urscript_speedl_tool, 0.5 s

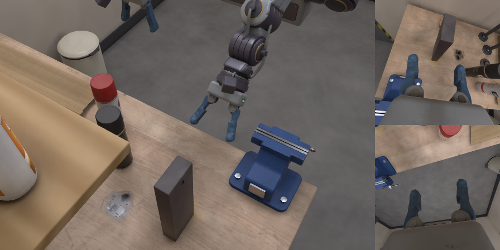R -130 536 748, 0 100 0, -84 0 54, 72. L 37 610 475, -41 68 -61, -83 0 55, 72. Camera 892, -2 78 62, 100 3 0

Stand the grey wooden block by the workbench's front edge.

speedl(in_tool([0.000, 0.000, 0.000, 0.00, 0.00, 0.00]), a=5) # right
rq_move(0) # right
speedl(in_tool([0.034, 0.023, 0.046, 0.00, 0.14, 0.00]), a=5) # left
rq_move(0) # left
